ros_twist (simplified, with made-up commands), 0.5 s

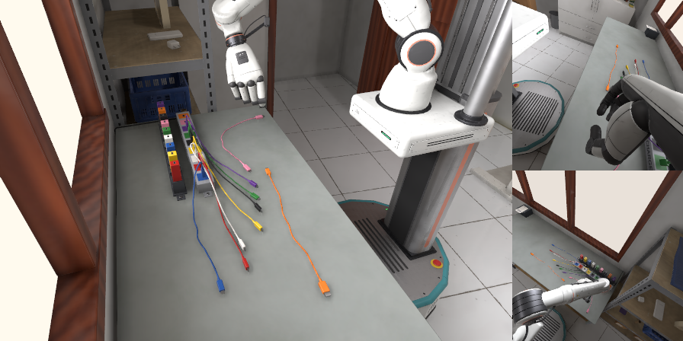R 481 -184 133, -27 -8 -96, 14 98 -12, 12, tips 24 43 154, 25 90 157, 9 61 105, -14 57 94, -31 55 84. Base. Camera 825 821 651, -25 -76 -61, -95 31 0

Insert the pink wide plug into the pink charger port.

twist: {linear: {x: -0.018, y: -0.107, z: -0.076}, angular: {x: -0.04, y: 0.10, z: 0.66}}
gripper: {position: 0.012}
thumb: {thumb_x: 0.000, thumb_y: 0.000, thumb_z: 0.000}
index: {index_x: 0.000, index_y: 0.000, index_z: 0.000}
middle: {middle_x: 0.000, middle_y: 0.000, middle_z: 0.000}
ring: {ring_x: 0.000, ring_y: 0.000, ring_z: 0.000}
little: {little_x: 0.000, little_y: 0.000, little_z: 0.000}
cmd_vel: {linear: {x: 0.000, y: 0.000}, angular: {z: 0.000}}
